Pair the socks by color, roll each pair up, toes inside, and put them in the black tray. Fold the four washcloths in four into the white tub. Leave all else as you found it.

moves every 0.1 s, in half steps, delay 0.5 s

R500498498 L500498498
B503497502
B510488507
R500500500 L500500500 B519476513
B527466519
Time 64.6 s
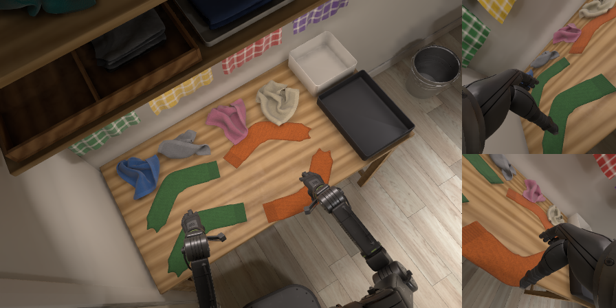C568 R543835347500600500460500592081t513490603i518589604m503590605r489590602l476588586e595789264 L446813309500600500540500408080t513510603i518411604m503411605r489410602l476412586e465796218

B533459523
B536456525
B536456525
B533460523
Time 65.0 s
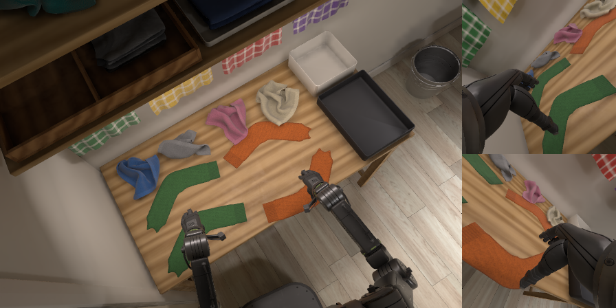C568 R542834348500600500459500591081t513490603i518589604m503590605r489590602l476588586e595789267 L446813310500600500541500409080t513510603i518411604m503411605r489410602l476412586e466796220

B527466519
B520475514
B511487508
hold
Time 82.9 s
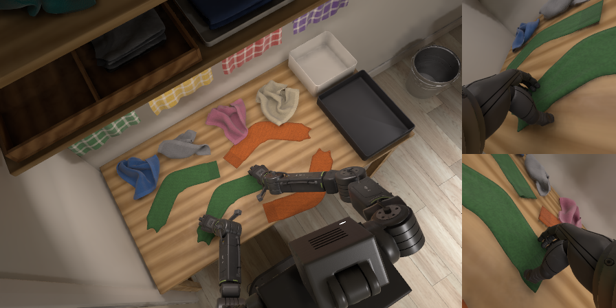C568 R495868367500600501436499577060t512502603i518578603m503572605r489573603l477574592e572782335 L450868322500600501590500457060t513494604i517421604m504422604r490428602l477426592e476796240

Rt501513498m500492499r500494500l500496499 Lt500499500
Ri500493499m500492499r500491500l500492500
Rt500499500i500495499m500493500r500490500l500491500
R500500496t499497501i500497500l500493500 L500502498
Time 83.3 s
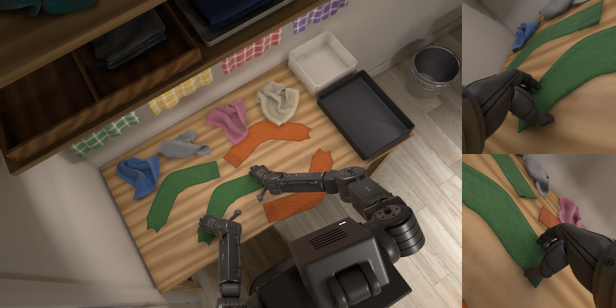C568 R496868367500600501436499577051t513508605i518570605m503572605r489569602l477569593e572782335 L450868321500600501590500457055t513495604i517426605m503427605r490427602l477425592e476796240

Rt499496501r500496500
Rr500497500l500497500
Rm500499500r500497500l500497500
hold
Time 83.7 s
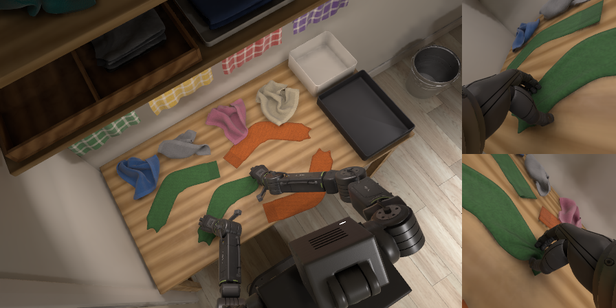C568 R495868367500600501436499577024t514524603i518559605m503562604r490561603l477562592e572782335 L450868321500600501590500457054t513494604i518427605m503428605r489427602l477425592e476796240

Li500501500
Rt500499500
hold
R500496498 L500498496m500500501
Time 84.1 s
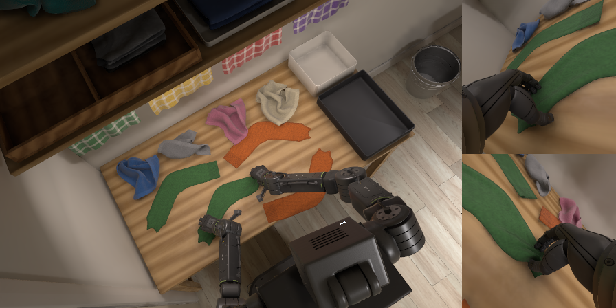C568 R495868367500600501436499577025t513520604i518557605m503559605r490555603l477556592e572782335 L450868321500600501590500457054t513494604i518427605m503428605r489427602l477425592e476796240

R497482496 L495484495500502500500e483498492
R491462493 L489464495500506500500m500499500e472496482
R483438490 L481438494500510500500e461494473
R478422485t500495501i500508501m500507501r500508500l500511500 L475422493500514500500
R478418483t500489501i500513501m500512501r500514500l500517500 L471416492500514500500
R478420483t500488500i500514500m500513500r500517500l500515500 L473422493500514500500
R483436488r500513499l501508500 L479436493500512500500
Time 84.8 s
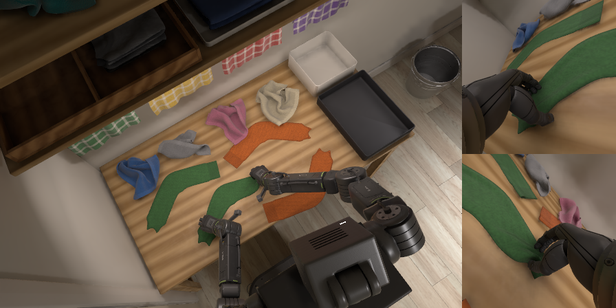C568 R495868367500600501436499577026t513519604i518557605m503558605r490553602l477554592e572782335 L450868321500600501590500457053t513494604i518428605m503428606r489427602l477425592e476796240

R487452490 L484452496500510500500
R493470495t500498500i500501500r500503500l501501500 L492470497
Rl500502500
L500494498
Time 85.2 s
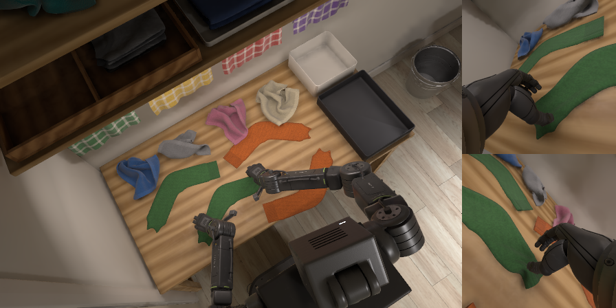C568 R492856365500600501436499577037t513515605i518564606m503564605r489560603l477564592e575779339 L446856320500600501587501451054t513494604i518428605m503427605r489427602l477425592e469795234

hold
hold
B503500500
B512499500
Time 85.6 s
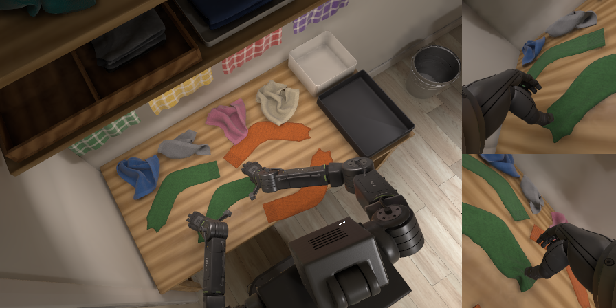C568 R489847363500600501436499577054t513506604i518573605m503573605r489573602l477573592e576778341 L443847320500600501584500445054t513494604i518428605m503427605r489427602l477425592e464794230

B523499501
B534499501
B543498501
B548497501
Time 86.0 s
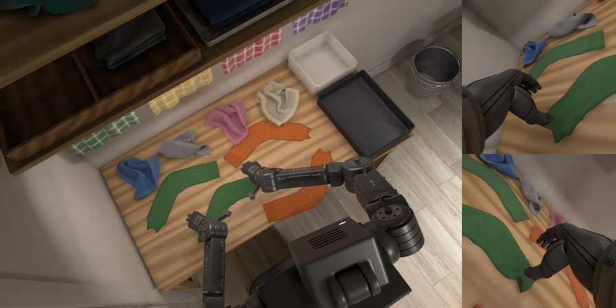C568 R489846363500600501436499577054t513506604i518573605m503573605r489573602l477575592e576777341 L443846320500600501584500445054t513494604i518428605m503427605r489427602l477425592e464793230

B548498501
B544498501
R505496493500500500500 B537498501
B528499501
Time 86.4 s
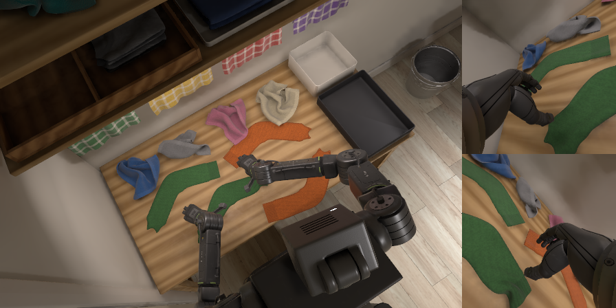C568 R484846372500600501436499577054t513506604i518573605m503573605r489573602l477575592e571777349 L437846329500600501584501445054t513494604i518428605m503427605r489427602l477425592e460793238

B517500501
hold
hold
R503496494
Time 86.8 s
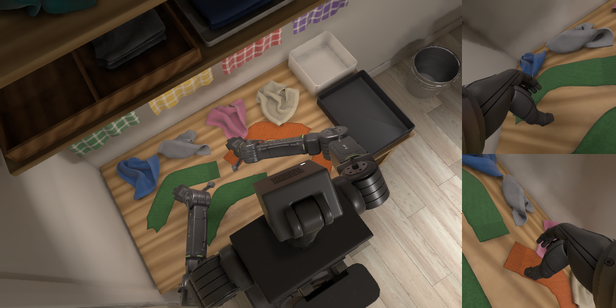C568 R474847390500600500436500576054t513506604i518573605m503573605r489573602l477575592e561777367 L427847346500600500584500445054t513494604i518428605m503427605r489427602l477425592e450793256

hold
hold
hold
hold
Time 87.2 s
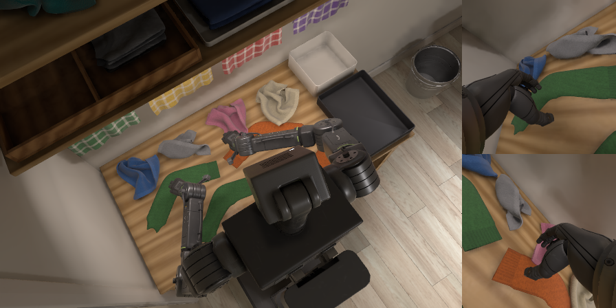C568 R469846396500600500435500576054t513506604i518573605m503573605r489573602l477575592e557777375 L423846352500600500584500446054t513494604i518428605m503427605r489427602l477425592e446793262

hold
hold
R502500498 L502500498
R500514500e498514500 L500514500e500514504
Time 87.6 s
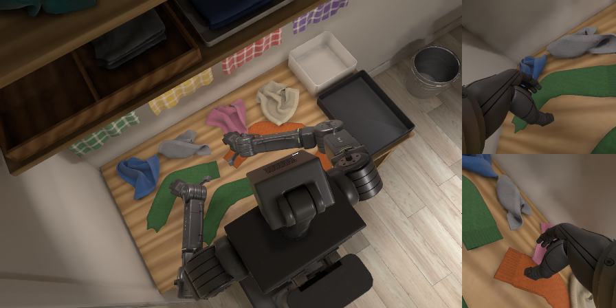C568 R470846396500600500435500576054t513506604i518573605m503573605r489573602l477575592e557777374 L424846351500600501584500446054t513494604i518428605m503427605r489427602l477425592e446793262

R500532500e498532500 L500532500e500532502
R500548498e498548500 L500548500e500548502
R500556498e496554498 L502558498e502554502
R500558498e496554498 L502558498e502554502
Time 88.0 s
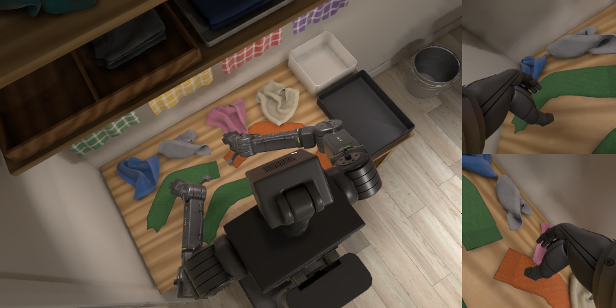C568 R470846395500600500435500576054t513506604i518573605m503573605r489573602l477575592e557777374 L424846351500600501584500446054t513494604i518428605m503427605r489427602l477425592e446793262

R502552498e498552500 L502552498e500552502
R502536498e501544504 L502536498e498548502
hold
hold
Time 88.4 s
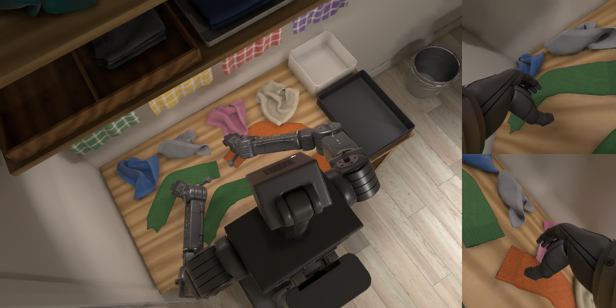C568 R470852396500600500435500576054t513506604i518573605m503573605r489573602l477575592e557782374 L423852352500600500584500446054t513494604i518428605m503427605r489427602l477425592e446798263

hold
hold
R487498490500502500500t500505500i500496500m500496500r500496500l500497500 L485498490t500495500i500505500m500504500r500504500l500504500
R472496480500504500500t500506500i500490500m500490500r500490500l500491500 L468494480500498500500t500494500m500510500r500510500l500509500
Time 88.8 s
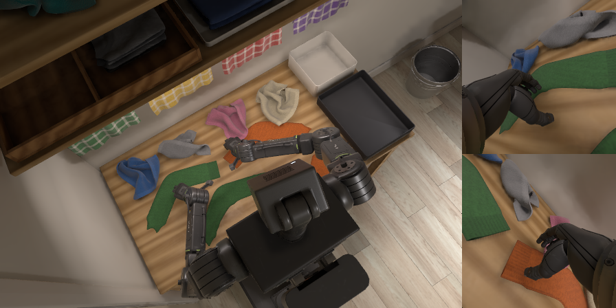C568 R470861396500600500435500576054t513506604i518573605m503573605r489573602l477575592e557791374 L424861352500600501584500446054t513494604i518428605m503427605r489427602l477425592e446807263

R451492470500506500500i500495500m500495500r500495500l500491500 L448492467500496500500t499494500i500505500m500505500r500505500l500509500
R438490462500508500500t500505500i500495500m500495500r500495500l500497499 L433490457500494500500t499495500i500505500m500505500r500505500l500503500
R431490457500510500500t500504500i500497500m500497500r500497500l500499500 L424492450500494500500t500496500i500505500m500503500r500503500l500502500
R429494455500510500500t500504500 L422494450500494500500i500501500m500501500
R429500455500510500500t500507499i500496499 L422500450500494500500t501487498i500506499m500504499
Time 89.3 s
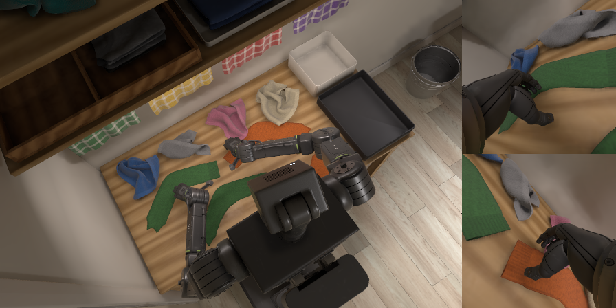C568 R469861395500600500435500576052t513507604i518572605m503572605r489572602l477573592e556792374 L423861351500600501584500446052t513493604i518429605m503428605r489428602l477427592e446808262

R429506455500510500500t500501500i500499500l500499500e418500462 L424506450500494500500t500499500i500501500m500501500e463476471
R436514460500510500500e422498460 L429514455t500491498i500506499m500504499
R444520465502508502500t500498500e428494461 L436518462500496502500t499505501i500498500m500499500
R459524473500506502500e442494467 L453524470498496502500
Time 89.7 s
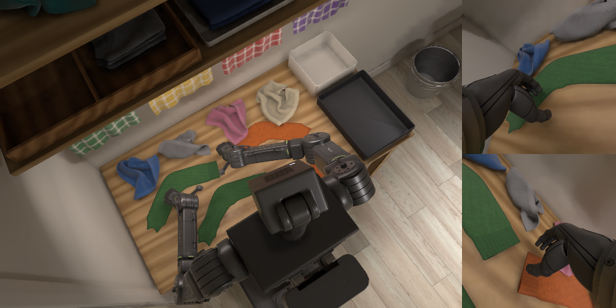C568 R460860390500600500439500579038t513513604i518564605m503564605r489565603l477566592e547794371 L413860345500600500585500448037t512486604i517436605m504436605r490436602l477434592e441806257

R474522483500506502500e455492474 L470524480t500506501i500497501
R489514491500504500500e471494486 L485516488500498500500
hold
hold
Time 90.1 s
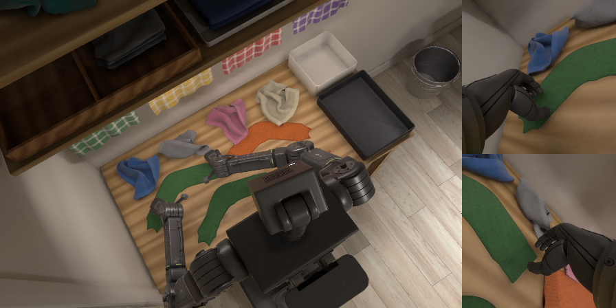C568 R447861382500600500444500583033t513516604i518562605m503563605r489563603l477565592e534795364 L399861336500600501587500451028t513480604i517440605m504438605r490437602l477436592e435802251

R502500500
hold
hold
hold
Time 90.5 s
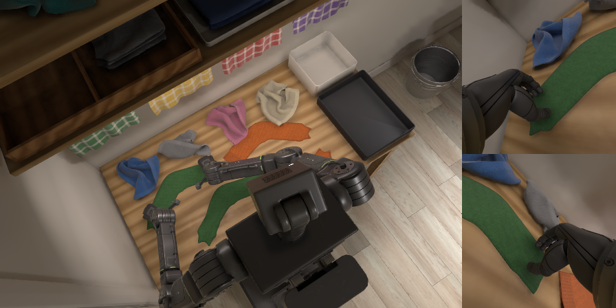C568 R441865378500600500447500585034t513516604i518562605m503563605r489563603l477565592e525794359 L392865332500600500588500452033t512484604i517437605m504437605r490437602l477436592e433801250

hold
R504498500 L504496500
R504496500
hold
L504498500
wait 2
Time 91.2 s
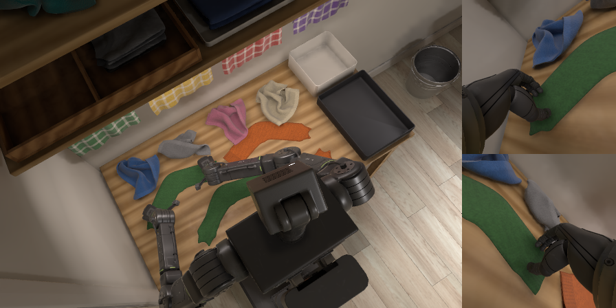C568 R441865378500600500447500585034t513516604i518562605m503563605r489563603l477565592e525794358 L392865332500600500588500453034t513484604i517438606m504437605r490437602l477436592e433801250

hold
R504504499 L502502498
R504508499e494496501 L502508498
R504512499e490492503 L502512500
R502512500e490492503 L502512500
R502512500e490494499 L502512500
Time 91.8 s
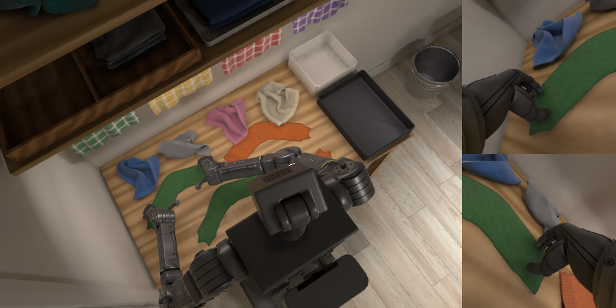C568 R441865378500600500447500585034t513516604i518562605m503563605r489563603l477565592e525794359 L392865332500600500588500453034t513484604i517438606m504437605r490437602l477436592e433801250

R502512500 L502512498
hold
hold
Ri500501500
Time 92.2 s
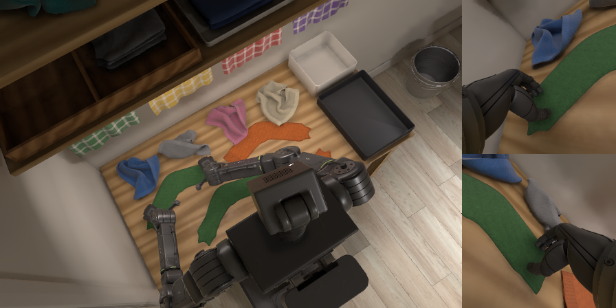C568 R441867378500600500447500585034t513516604i518562605m503563605r489563603l477565592e524793359 L392867332500600500588500453034t513484604i517438606m504437605r490437602l477436592e434801250

hold
Rt500502500i500497500m500498500r500497500l500499500 Lt500497500i500504499m500502500r500503500l500502500
Rt500504500i500495500m500495500r500494500l500496500 Lt500495500i500506499m500504500r500505500l500504500
Li500505500r500505500
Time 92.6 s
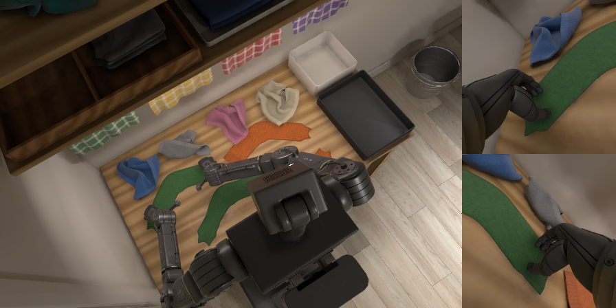C568 R441868378500600500447500585034t513516604i518562605m503562605r489563603l477565592e523793359 L392868332500600500588500453034t513484604i517438606m504437605r490437602l477436592e434802251

Rt500504500i500495500m500496500r500494500l500496500 Lt500496500i500503500m500504500r500505500l500504500
Rt500503500i500495500m500496500r500494500l500496500 Lt500496500i500504500m500504500r500505500l500504500
Rt500503500i500495500m500496500r500494500l500495500 Lt500496500i500504500m500504500r500505500l500505500
Rt500503500i500495500m500496500r500494500l500495500 Lt500496500i500504500m500504500r500506500l500505500
Rt500503500i500495500m500496500r500494500l500495500 Lt500496500i500504500m500504500r500506500l500505500
Rt500504500i500494500m500496500r500494500l500494500 Lt500496500i500504500m500504500r500506500l500506500
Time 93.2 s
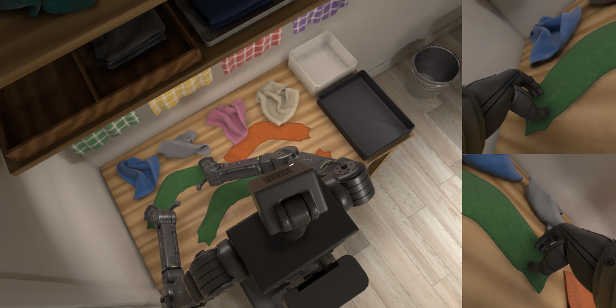C568 R441868378500600500447500585027t513518604i518559605m503559605r489558603l477561592e523793358 L392868332500600500588500453027t513481604i517442605m504440605r490441602l477439592e434802251

Rt500504500i500494500m500495500r500494499l500494500 Lt500495500i500504500m500504500r500506500l500506500
Rt500504500i500494500m500495500r500494499l500494500 Lt500495500i500505500m500504501r500506500l500506500
Rt500504500i500494499m500495500r500494500l500494500 Lt500495500i500505500m500504501r500506500l500506500
Rt500504500i500493499m500495500r500495500l500494500 Lt500495500i500505500m500505500r500506500l500506500
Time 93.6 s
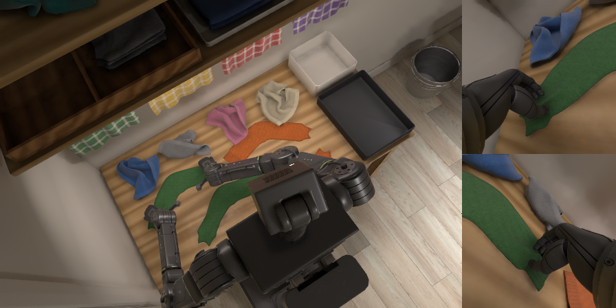C568 R441868378500600500447500585019t513522604i518553605m503554605r489551603l477556592e523793358 L392868332500600500588500453019t513477604i517446605m504445605r490448602l477444592e434802251

Rt499505500i500494499m500495500r500496500l500494500 Lt500494500i500505500m500505500r500505499l500506500
Rt499505500i500495499m500495500l501495499 Lt500494500i500505500m500505500
Rt500506500m500495500 Lt500493500i500506499m500505500l501503499
R502502498t500504499i500497499m500498499 Lt500491499i500507498m500506499
